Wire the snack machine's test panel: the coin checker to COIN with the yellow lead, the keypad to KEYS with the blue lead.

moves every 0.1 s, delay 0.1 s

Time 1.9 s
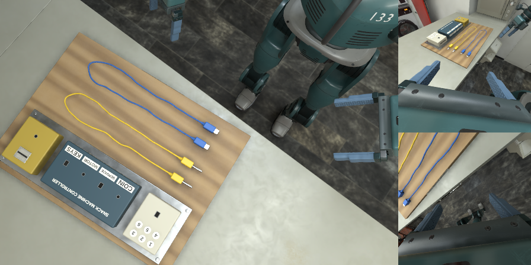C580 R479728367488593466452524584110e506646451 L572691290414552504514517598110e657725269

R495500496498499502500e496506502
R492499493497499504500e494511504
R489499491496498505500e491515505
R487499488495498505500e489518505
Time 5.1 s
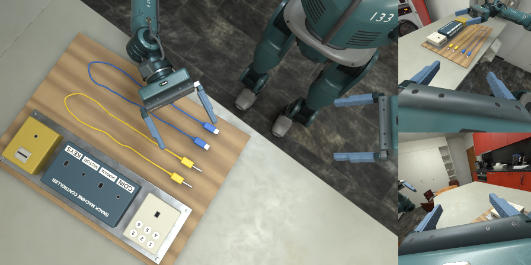C580 R499695286548509413412501452110e472708407 L572691290414552504514517598110e657725269

R500534498517496510500e499496486
R497530499515497510500e499496488
R495527500513499509500e499496489
R494522500512500507500e500498491
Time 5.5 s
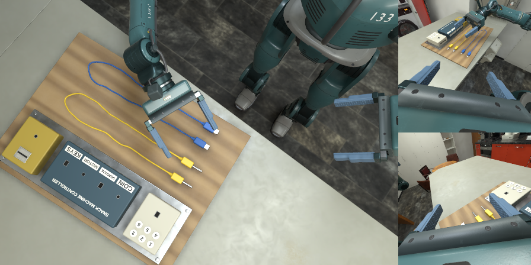C580 R499710285550537422416500446110e471707401 L572691290414552504514517598110e657725269

R495517501510500506500e500497492
R496512501507501505500e500498495
R497508501505501503500
R498504500
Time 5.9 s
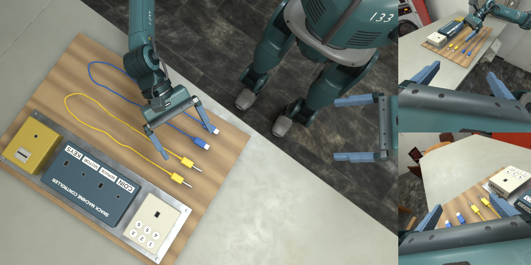C580 R497717286545552428415500447110e471706398 L572691290414552504514517598110e657725269

hold
hold
hold
B500499501
B500496503
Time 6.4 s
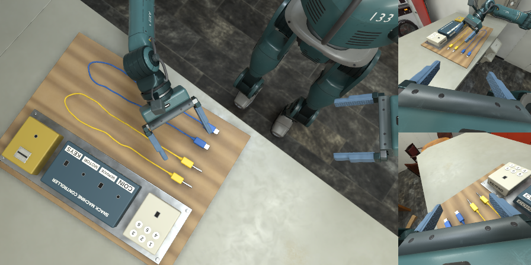C580 R496718285545554429415500447110e471706397 L572691290414552504514517598110e657725269

B500492507
B501487511
B501483515
B501479519
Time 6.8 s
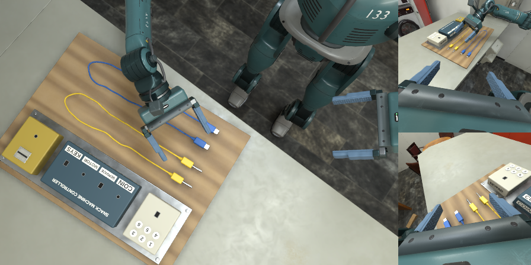C580 R495718285546554430417500445110e468706397 L571691291414552502512517598110e657725271

B501475522
B502471525
B502468527
B502466529
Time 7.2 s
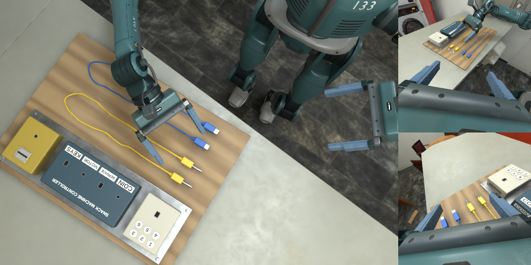C580 R492718284551554433421500439110e459706394 L568691295414552496505517598110e655725281

B502464531
B503463533
B503462533
B503462533
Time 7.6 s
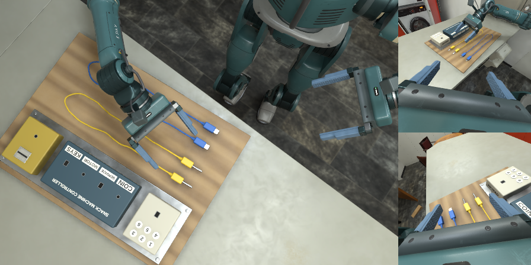C580 R488718282558554439427500431110e442706387 L562691301415552487495517598110e649725297

B502462533
B502463533
B502464532
B502466530
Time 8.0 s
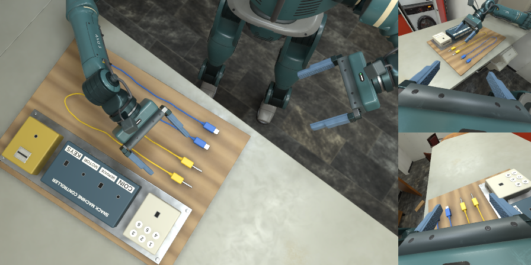C580 R485718280563554444434500425110e431706381 L557691305417552480486517598110e645725307

B502468527
B502471524
B502475522
B501479519
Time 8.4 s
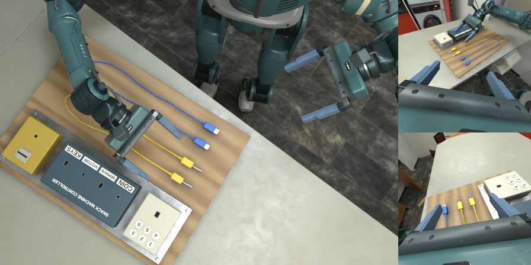C580 R481718278567554449440500420110e420706374 L551691309419552473479517596110e639725318

R501500500 B501483515
B501487511
B500491508
hold
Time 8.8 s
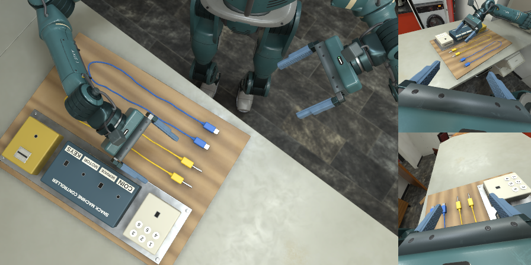C580 R480718277569554452443500418110e414706370 L548691310420552470475517595110e635725324

hold
hold
hold
hold
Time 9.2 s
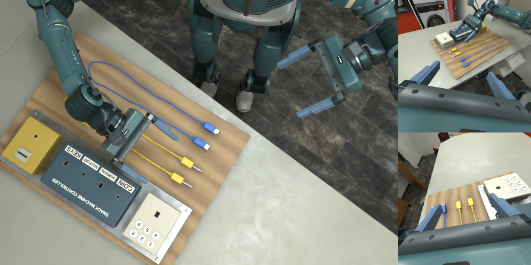C580 R480718277569554452443500418110e413706369 L549691310420552469475517595110e635725325

hold
hold
R503508496500500500460
R506515493500500500460
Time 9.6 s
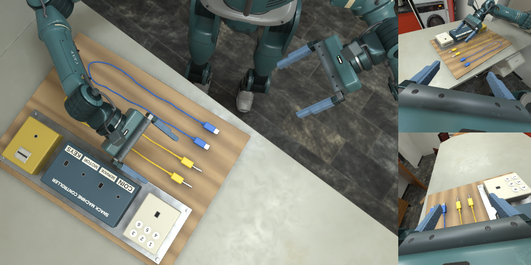C580 R480718276569554452443500418109e413706369 L548691310420552469475517595110e635725325

R508519492500499500460
R508517492500499500460
R508518492500499500460
R507518492500500500462
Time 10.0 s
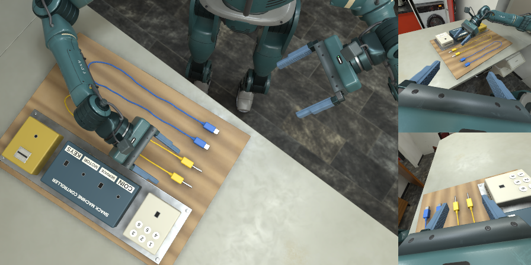C580 R484726273570554453444500417073e416709367 L548691310420552469475517595110e635725325

R507518492
R507518492
R508518492500499500500
R507517492
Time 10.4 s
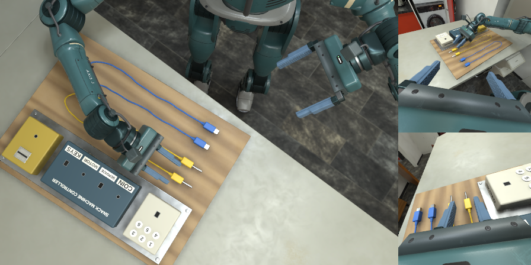C580 R487734270570554454445500417040e418713364 L548691310420552469475517595110e635725325

R506517494
R505516496
R504513498
R502510498
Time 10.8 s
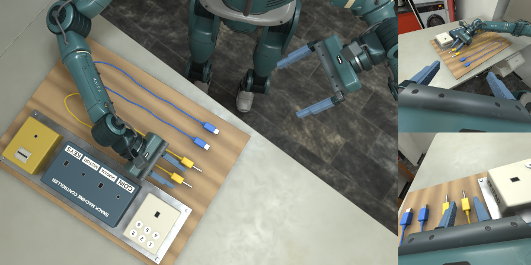C580 R489741267570554454445500416040e422717361 L548691310420552469475517595110e635725325

hold
hold
hold
R500502501501500501460
hold
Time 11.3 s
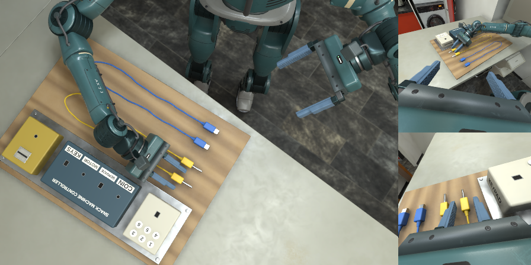C580 R490742267570554454445500416040e422717361 L548691311420552469475517595110e635725325

hold
hold
hold
hold
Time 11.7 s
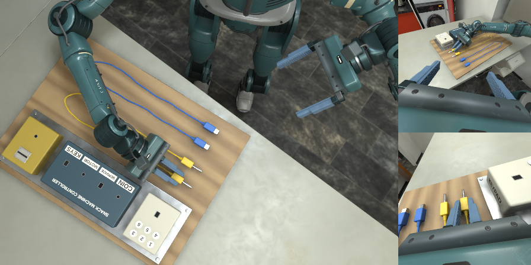C580 R490742267570554454445500417017e422717361 L548691310420552469475517595110e635725325

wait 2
R500495501
R500487501
R496473500503502498500
R491465502507506496500
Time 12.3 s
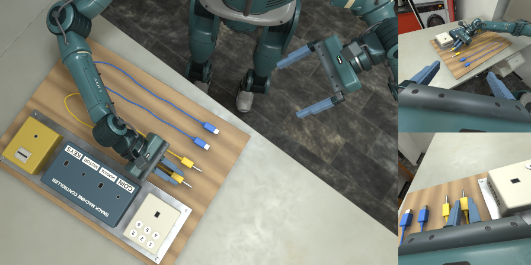C580 R489739267570555454445501417017e422716361 L548691310420552469475517595110e635725325

R480464505515514492500
R469467508523522488500
R461470511529528485500
R458471512532532483500
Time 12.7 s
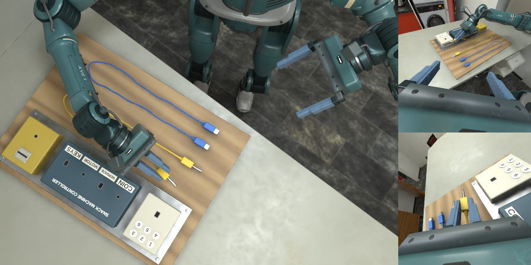C580 R479724269566558452428528436017e417708363 L548691310420552469475517595110e635725325

R457472512533534482500
R456473512532535481500
R455476513531536481500
R455480513530537481500
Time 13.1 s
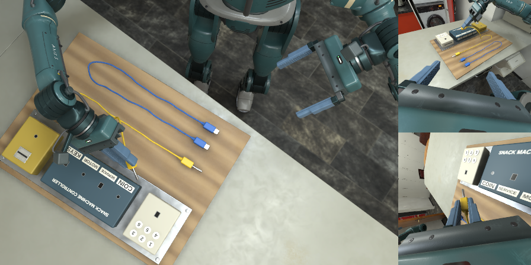C580 R461712275557565450424565498017e411698371 L548691310420552469475517595110e635725325

R455487513529538481500e492483516
R454494513528538481500
R453499514527539481500
R452501514526540481500
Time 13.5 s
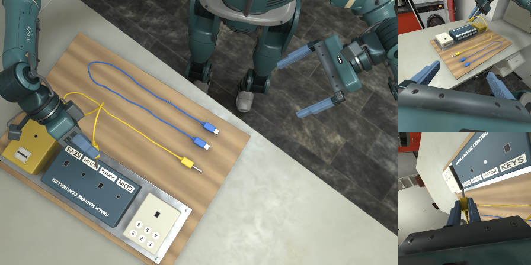C580 R441708280548572449461569561017e408691378 L548691310420552469475517595110e635725325

R452501514525541481500
R453502514524541480500
R453502514523542481500
R453502514522542481500
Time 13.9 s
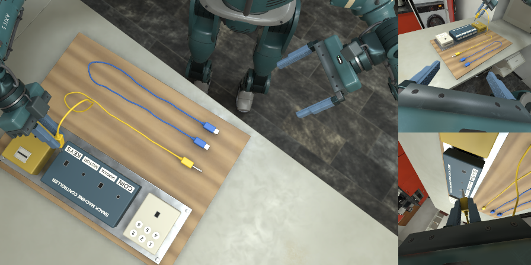C580 R421708286539578451524543587017e406689384 L548691310420552469475517595110e635725325

R455502514521541482500
R459505513518538484500
R469511510514530488500
R480517507509520492500
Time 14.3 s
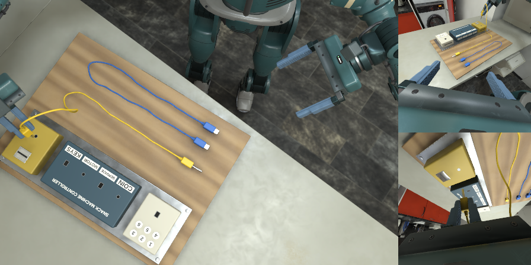C580 R403710292531583453576508564017e406688386 L548691310420552469475517595110e635725325

R490518503504510496500
R496516501
R500513500
R501509500
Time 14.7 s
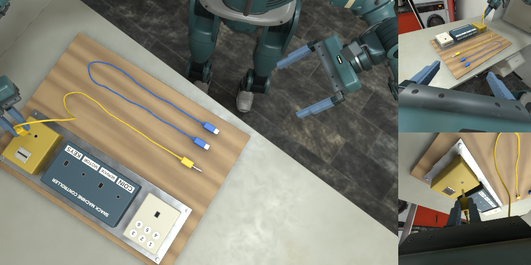C580 R399717293530584454584500554017e405689387 L548691310420552469475517595110e635725325

R501505500
hold
R500501500
hold
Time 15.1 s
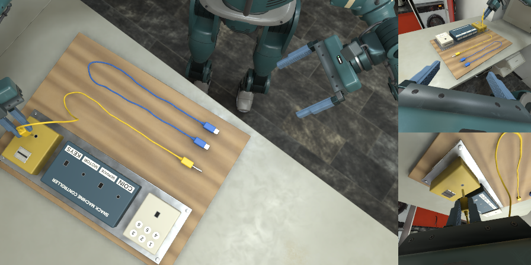C580 R399719293530584454584500554017e405690388 L548691310420552469475517595110e635725325

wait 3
R501505499
R501509499501501501500
R501511500
R500509500
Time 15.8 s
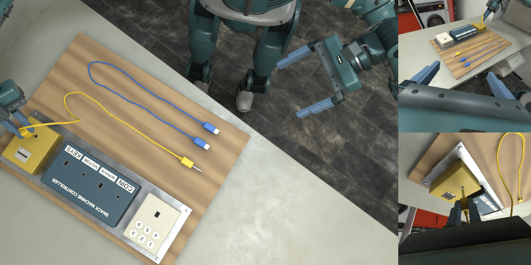C580 R399721293529584454585500553017e405690388 L548691310420552469475517595110e635725325

R500507500
R500505500
R500504500
hold
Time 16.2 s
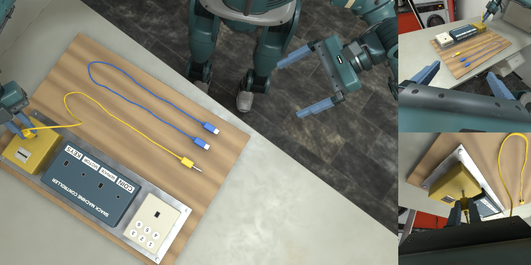C580 R400724293529584455585500553017e405691388 L548691310420552469475517595110e635725325

hold
hold
R500506500
R500513500
R500518501
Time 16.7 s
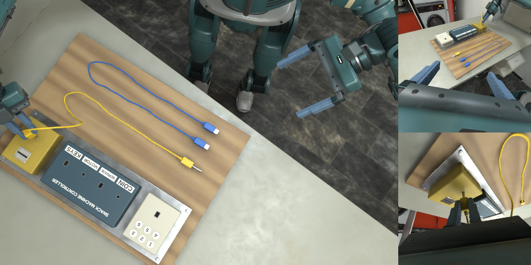C580 R400726293529584454585500553017e405692388 L549691311420552469475517595110e635725325

R499520500
R499523500
R499526500e500503501
R500520500e500500501
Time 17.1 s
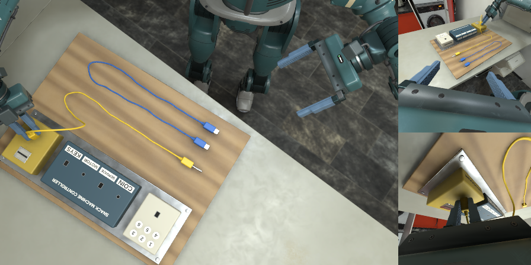C580 R400730293529583452585501553017e404693390 L549691311420551469475517595110e635725325

hold
R500515500
R500510500
R500504500
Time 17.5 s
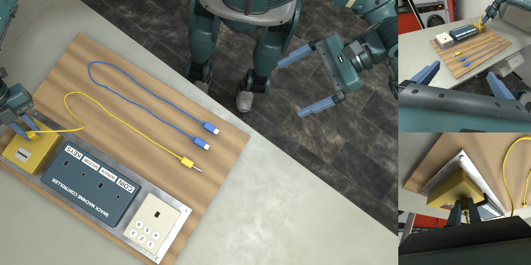C580 R400730293529583452585501553017e404692390 L549691311420551469474517595110e635725325

R500500500
R500499500
hold
hold
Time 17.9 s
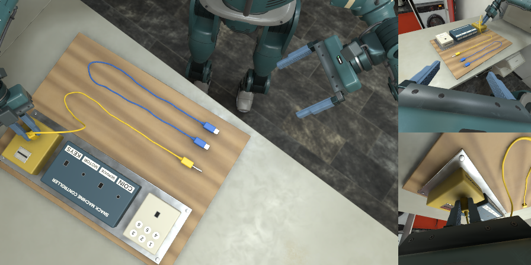C580 R400730293529584454585500553017e405692389 L548691310420552469475517595110e635725325

hold
hold
R500499501500500500514
hold
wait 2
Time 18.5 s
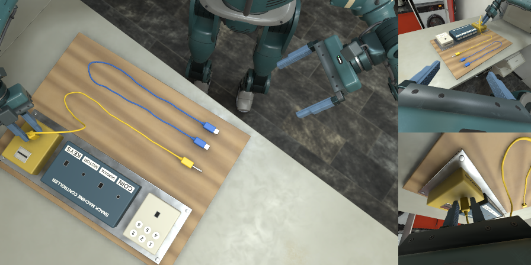C580 R400730293529584454585500553031e405692390 L548691310420552469475517595110e635725325

hold
hold
R499494502500499500509
R498486504499497501500
R498474505496491504500
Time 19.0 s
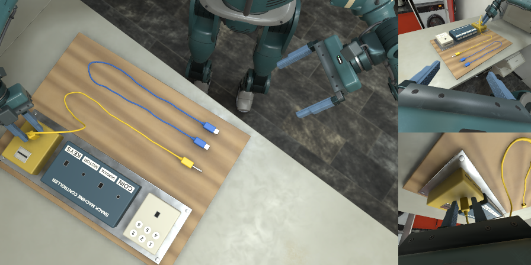C580 R399728293529584454584500554040e404691390 L548691310420552469475517595110e635725325

R500465504493482507500
R504460502488471512500
R510461499484463515500
R521468496481459517500
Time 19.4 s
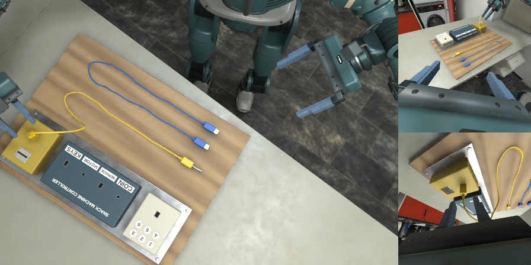C580 R400716295532582453567515573040e405689389 L548691311420552469475517595110e635725325

R532478494479458518500
R545488491477458519500
R554496490476458519500
R559500489476458519500
